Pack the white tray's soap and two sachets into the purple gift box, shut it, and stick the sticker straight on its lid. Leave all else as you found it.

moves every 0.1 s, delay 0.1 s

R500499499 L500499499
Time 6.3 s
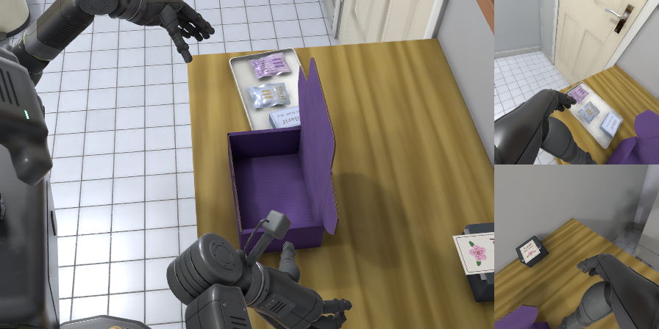C553 R527706348537565566567531432096t515488623i521606624m504606625r487607622l472604602e504666258 L477706475564567462472475408096t515512623i521394624m504394625r487393622l472396602e382722469

B497503498
B491511493
B482522486
B474531481
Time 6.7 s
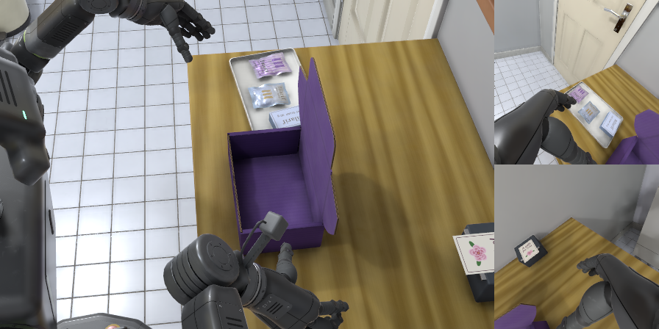C553 R526707348537565566566531432096t515488623i521606624m504606625r487607622l472604602e501666259 L477706475563567462471475408096t515512623i521394624m504394625r487393622l472396602e381722471

B468539476
B463545473
B462547471
B463545472
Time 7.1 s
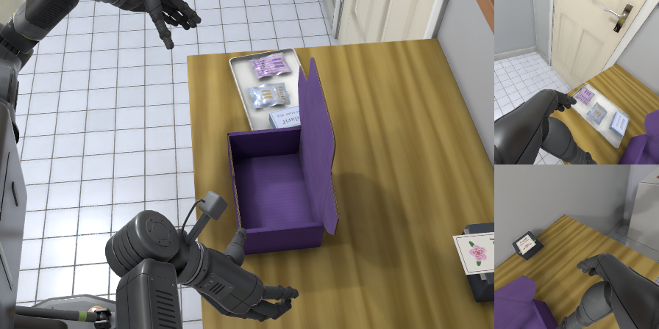C553 R506706355543565563561530427096t515488623i521606624m504606625r487607622l472604602e478665266 L468706485560567456463475410096t515512623i521394624m504394625r487393622l472396602e373722485

B466542474
B471536478
B478527483
B485517489
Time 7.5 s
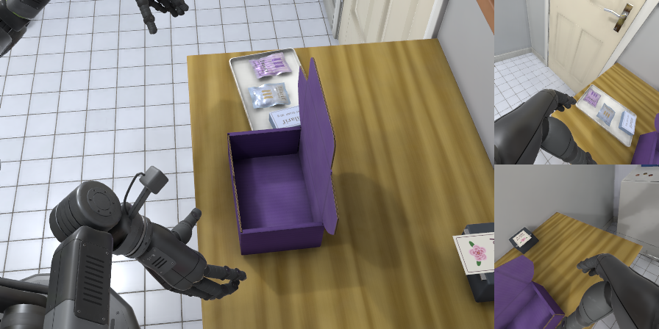C553 R488706362548565559555530422096t515488623i521606624m504606625r487607622l472604602e454666275 L460706495557567452457474414096t515512623i521394624m504394625r487393622l472396602e366722503

B494507495
R502501497
hold
hold
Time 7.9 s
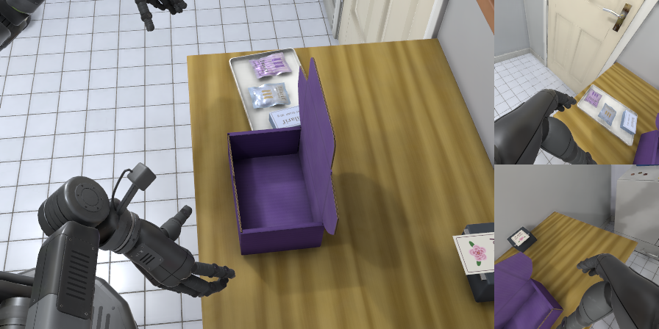C553 R486707362548565559554531421096t515488623i521606624m504606625r487607622l472604602e447666278 L460706496556567451456475414096t515512623i521394624m504394625r487393622l472396602e365722508

hold
hold
hold
hold
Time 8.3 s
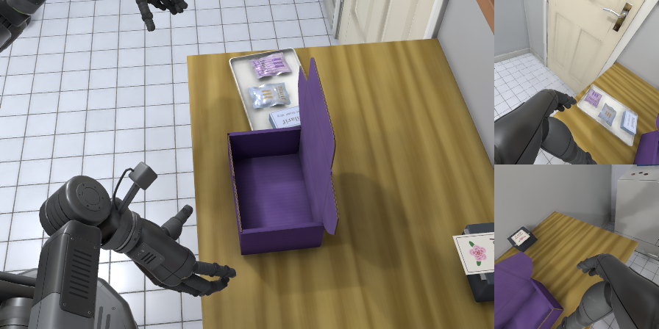C553 R486706363548565558554530422096t515488623i521606624m504606625r487607622l472604602e448666278 L460706496556567451456474414096t515512623i521394624m504394625r487393622l472396602e365722507

hold
Rm500499500
Ri498500500m500485500r500492501l500499501
Ri496500500m500453485r500462496l502480507
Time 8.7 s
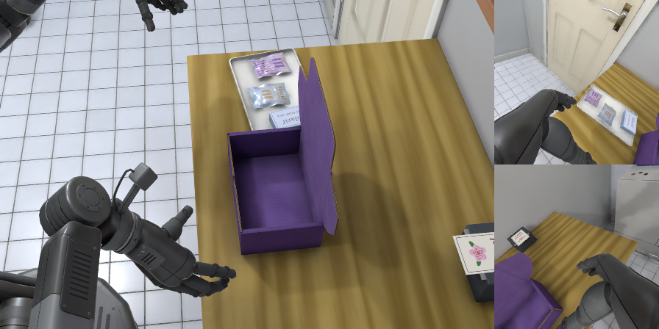C553 R486706363548565558554530422096t515488623i521606624m504605625r487607622l472604602e448666278 L460706496556567451456475414096t515512623i521394624m504394625r487393622l472396602e365722507

Ri495500500m501445465r502437471l505448498
Rm502458453r502446450l507437471
Ri498500500m502482464r502473451l505458452
Rr501495473l502486464
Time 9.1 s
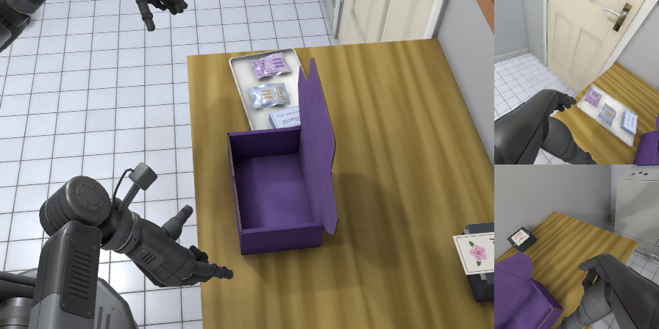C553 R486706363548565558554530421072t515488623i516604624m505546585r489541584l478543589e448666278 L460706496556567451456474414096t515512623i521394624m504394625r487393622l472396602e365722507

Rl500500482
Rr500501497l500501495
Rr500500498l500501497 Lm500501500
Rr500500499 Li498500500m500515500r500508501l500501501
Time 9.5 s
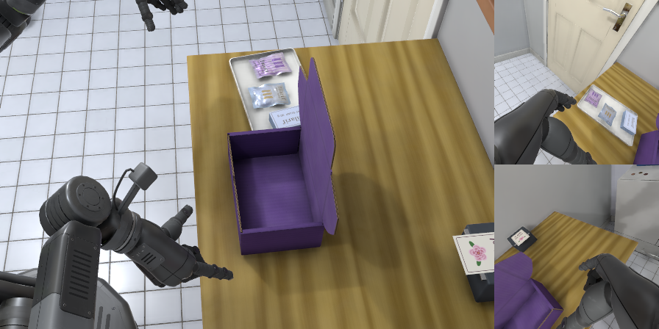C553 R486706363548565558554530421072t515488623i516605624m506543575r490540567l478538561e448666278 L460706496556567451456474414096t515512623i521394624m504394625r487393622l472396602e365722507

Rl501500499 Li496500500m500547485r500538496l502520507
Li495500500m501555465r502563471l505552498
Lm502542453r502554450l507563471
Li498500500m502518464r502527451l505542452
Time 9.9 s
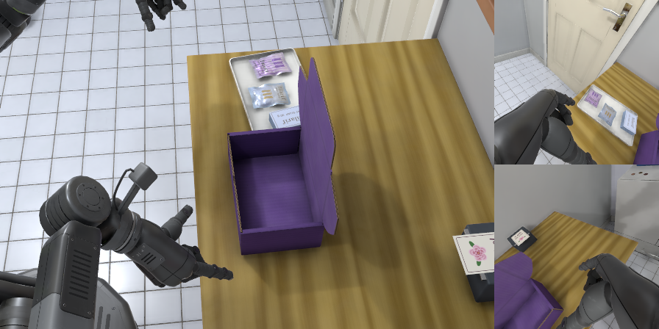C553 R486706363548565558554530421072t515488623i516605624m506543575r490540566l479539560e448666278 L460706496556567451456474414076t515512623i517395624m505447601r488447606l475434607e365722507

Lr501505473l502514464
Ll500500482
Lr501500498l500499495
L510503495499504499500r500500498l500499497
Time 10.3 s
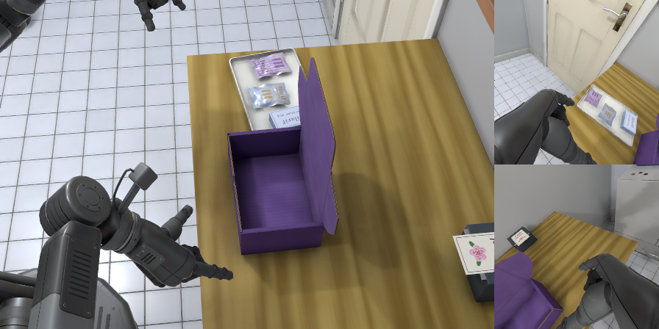C553 R486706363548565558554530421072t515488623i516605624m506543575r490540566l479539560e448666278 L460706496556567451456474414071t515512623i516395624m506457575r490460568l478462562e365722507

L529511487498512498500
L544517480497518498500l501500499
L549519477498519498500
L548519476499518497500
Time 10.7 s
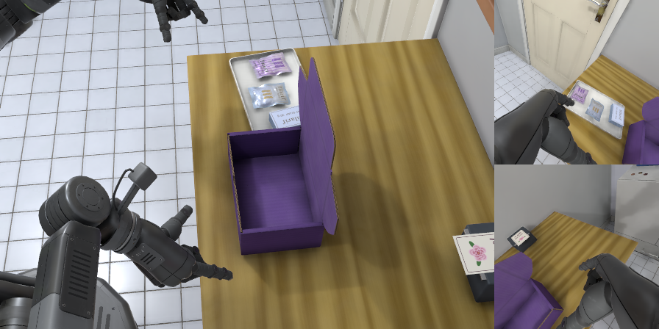C553 R486706363548565558554530421072t515488623i516605624m506543575r490540566l479539560e448666278 L470710491549565442443473422071t515512623i516395624m506457575r490460566l478461560e369720509

L547519475500518496500
R499499499 L544519476501517496500
L540519480503514496500
L536518483504512497500e535501497
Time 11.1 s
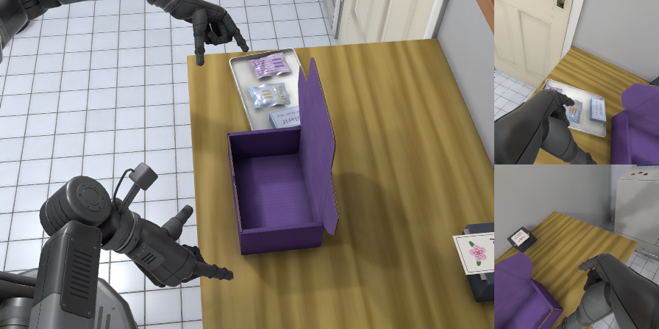C553 R486706363548565558554530421072t515488623i516605624m506543575r490540566l479539560e448666278 L491720480533563430423476442071t515512623i516395624m506457575r490460566l479461560e380709515

L538520482506512496500e542524486
L542523480508514495500e548532478
L543525482511514495500
L541524487514512495500
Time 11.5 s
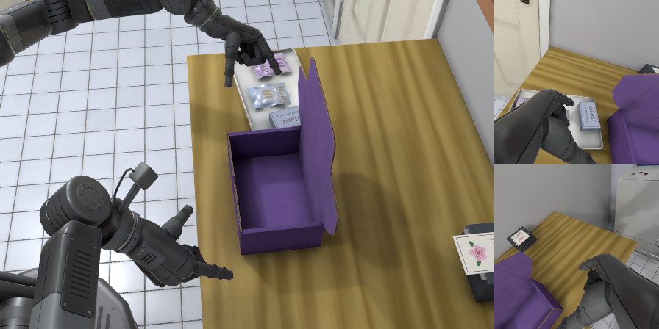C553 R486707363548565558554530421072t515488623i516605624m506543575r490540566l479539560e448666278 L507730474523568430412485455071t515512623i516395624m506457575r490460566l479461560e396714511

L538525493516511495500
L534523497516510495500
L522515499511506496500
L508505499505502498500
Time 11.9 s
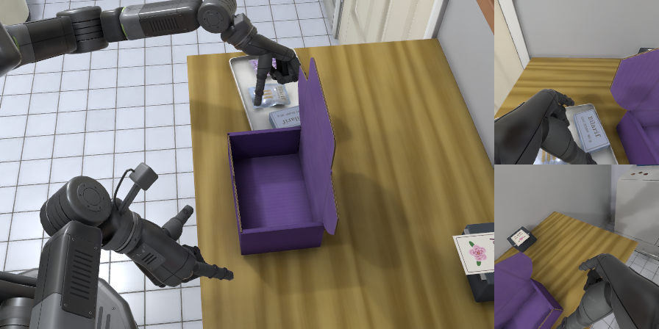C553 R486707363548565558554531421072t515488623i516605624m506543575r490540566l479539560e448665278 L522740472518580442405498468071t515512623i516394624m506457575r490460566l479461560e413720501

L500500500
hold
hold
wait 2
L499498499
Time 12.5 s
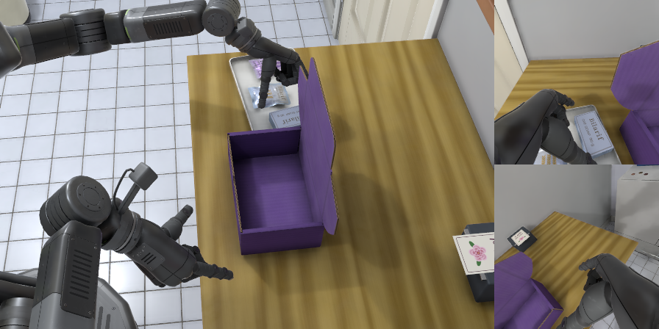C553 R486706363548565558554531422072t515488623i516605624m506543575r490540566l479539560e448665278 L523741472518581444405500469071t515512623i516395624m506457575r490460566l479461560e415721500

L499497499
hold
hold
hold
L502509492
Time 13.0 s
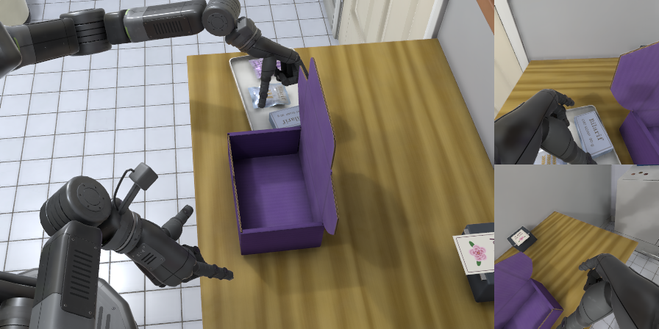C553 R486707363548565558554531421072t515488623i516605624m506543575r490540566l479539560e448665278 L523741472518581444405500469071t515512623i516395624m506457575r490460566l479461560e415721500

L504520485
L505524483
L504517487
L502509492
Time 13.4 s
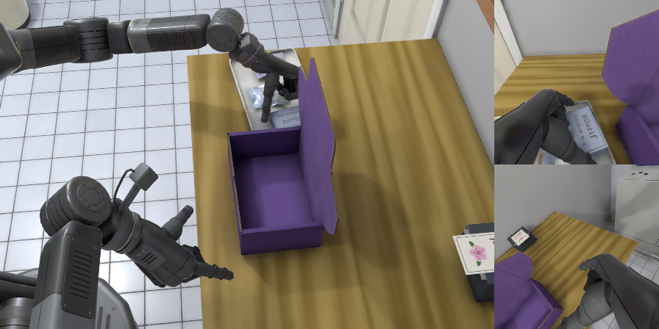C553 R486707363548565558554531421072t515488623i516605624m506543575r490540566l479539560e448665278 L525748467518581444405500469071t515512623i516394624m506457575r490460566l479461560e416724497

hold
hold
Lt500497501i500502501
Lt500492501i500508501
Lt500489501i500511501
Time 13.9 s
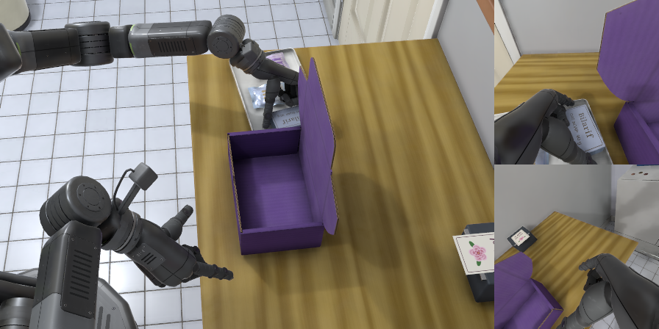C553 R486706363548565558554531421072t515488623i516605624m506543575r490540566l479539560e448665278 L525750465518581444405500469071t515512623i516395624m506457575r490460566l479461560e416725496

Lt500488500i500512500
Lt500499500i500504499
Lt500497501i500497500m500500499l500500499
Lt500493502i500502503m500500497r500500497l500500498
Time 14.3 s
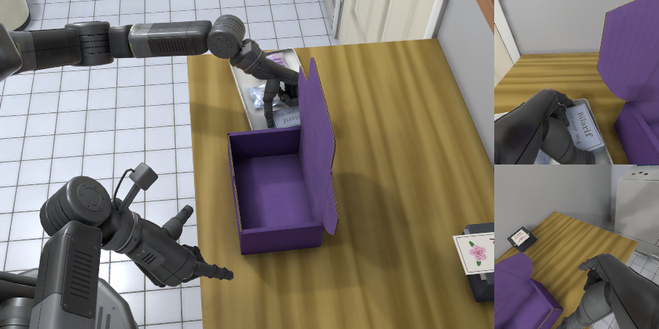C553 R486707363548565558554531421072t515488623i516605624m506543575r490540566l479539560e448665278 L525750466518581444405500469056t515502624i515406625m506457575r490460566l479461560e416725496

Lt500487502i500508503l501500497
L499497499t500486500i500513501m500500497r500500497
L498491499i500514501m500500497r500500497l501499497
L496484499m500500497r500500497
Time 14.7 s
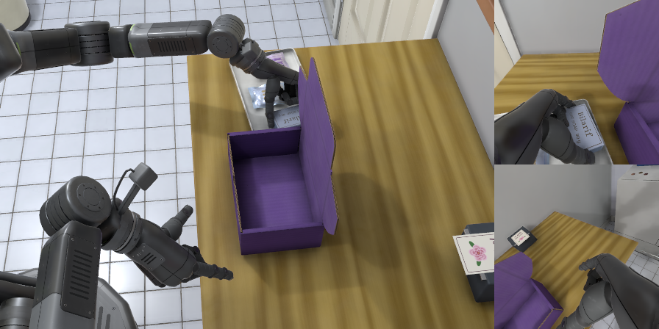C553 R486706363548565558554531422072t515488623i516605624m506543575r490540566l479539560e448665278 L525750466518581444405500469054t515500625i515404626m506457572r490460563l479461557e416725496

L492477499i500510501m500500497r500500497l500500498
L488477498t501487501m500500497r500500497l500500498
L490484498
Lm500500497r500499498l500499498
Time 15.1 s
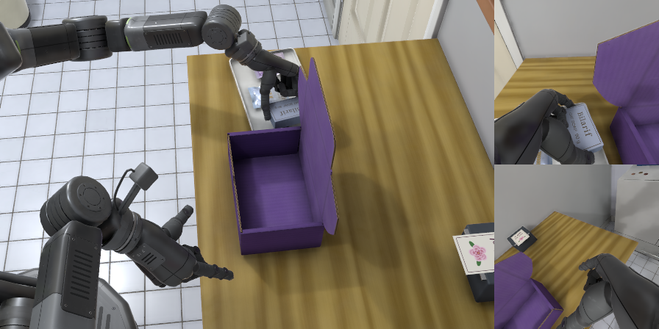C553 R486706363548565558554531422072t515488623i516605624m506543575r490540566l479539560e448665278 L523743465518581444405500469054t515500624i515405626m506456568r490461560l479461554e415723499

hold
Lm500500497r500499498l500499498
hold
L491490498
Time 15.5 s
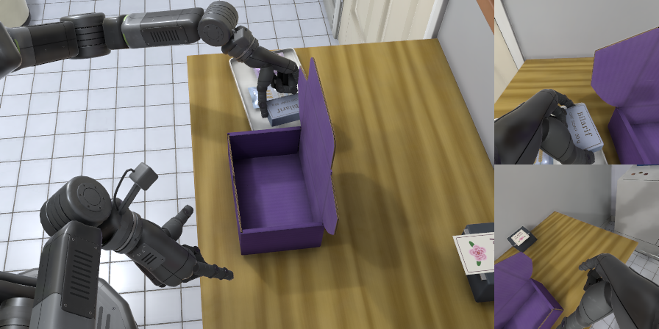C553 R486707363548565558554531421072t515488623i516605624m506543575r490540566l479539560e448665278 L522741465518581444405500469053t515499625i515405626m506456565r490460558l478460552e414723499

L476475496500501500500m500499499r500498499l500499499
L467464492500502500500
L466463487500503500500
L475472477500503500500
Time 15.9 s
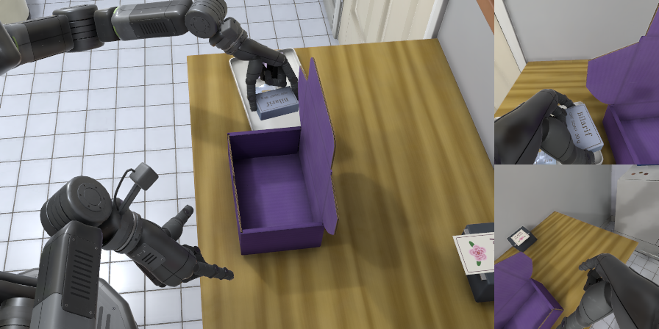C553 R486706363548565559554531422072t515488623i516605624m506543575r490540566l479539560e448665278 L514733464518581444405500470054t515499625i515405626m506456563r490458556l478458551e409720503

L488483464500503500500
L500491453
L505496447500503500500
L507497445500503500500
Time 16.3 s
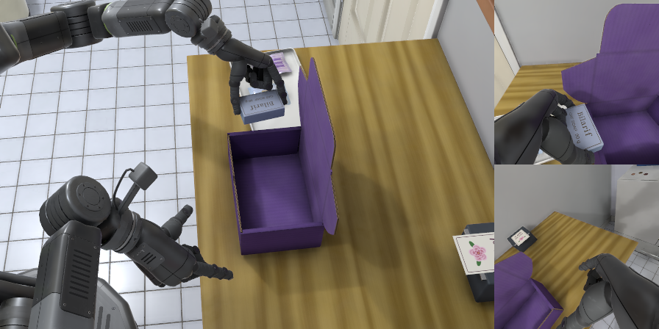C553 R486707363548565558554530421072t515488623i516605624m506543575r490540566l479539560e448665278 L508726450516581443404500473054t515499625i515405626m506455563r490458556l478458551e412719503

L507498444500503500500
L507499445500502500500
L507503448500502500500e527507472
L507509454
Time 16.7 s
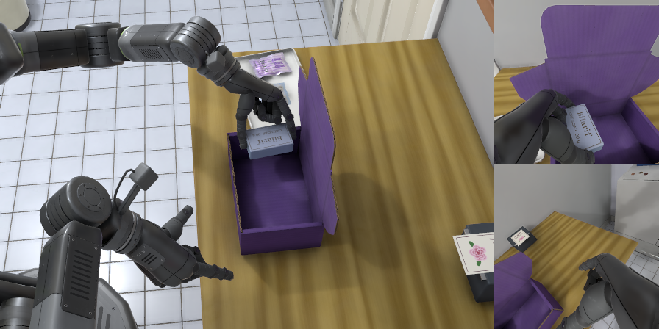C553 R486707363548565558554531421072t515488623i516605624m506543575r490540566l479539560e448665278 L512725428514581443403500477054t515499625i515405626m506455563r490458556l478458551e424724491

L506518462500501499500
L505528471
L504535478499501500500
L503536484
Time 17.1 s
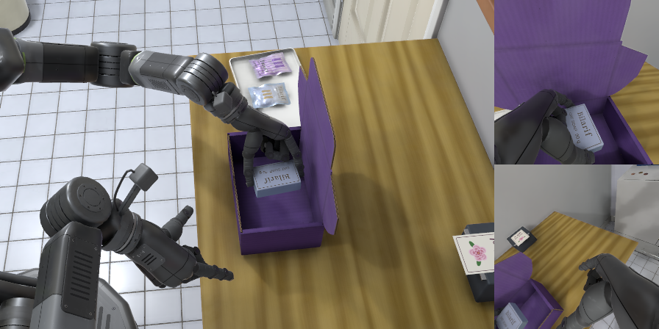C553 R486707363548565559554531422072t515488623i516605624m506543575r490540566l479539560e448665278 L515733412513581443402500478054t515499625i515405626m506455563r490458556l478458551e430728481

L501532490500500500500
L501524495
L500519498
L499512500t500494501i500506501
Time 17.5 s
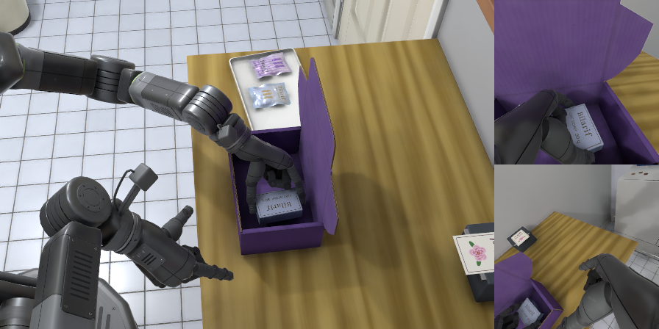C553 R486707363548565559554531422072t515488623i516605624m506543575r490540566l479539560e448665278 L516746407512581443402500479054t515499625i515405626m506455563r490458556l478458551e428734477

Lt500499500i500501500
Lt500501500i500499500
Lt500501500i500498500
Lt500502500i500498500
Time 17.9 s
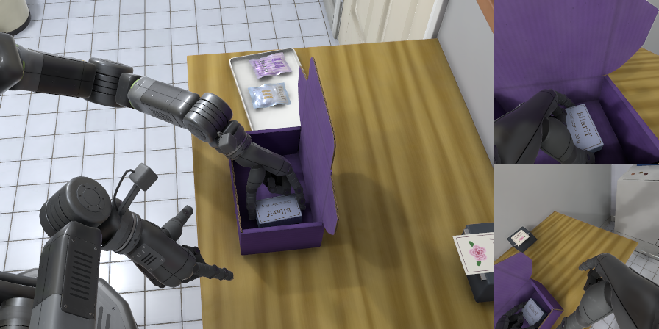C553 R486706363548565559554531422072t515488623i516605624m506543575r490540566l479539560e448665278 L516750407512581442402500479056t515501624i515404626m506455563r490458556l478458551e427736477

Lt500502500i500498500
Lt500503500i500498500
Lt500504500m500501505r500502503l500501501
Lm500502507r500502506l501502506
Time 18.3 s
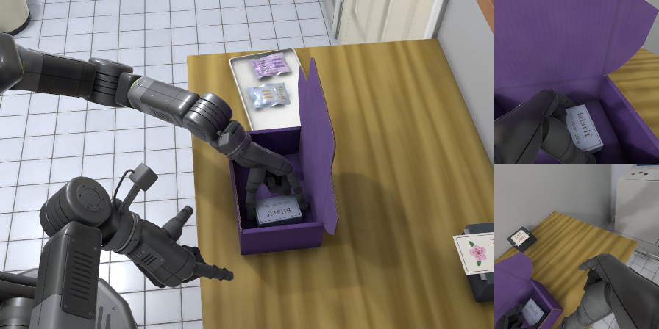C553 R486707363548565559554531422072t515488623i516605624m506543575r490540566l479539560e448665278 L516750407512581443402500479061t514504624i515400625m506456563r490458556l478458551e427735477

Lm500501507r500500505l500501504
Lm500500505r500500504l500501503
Ll500500502
Lr500500502
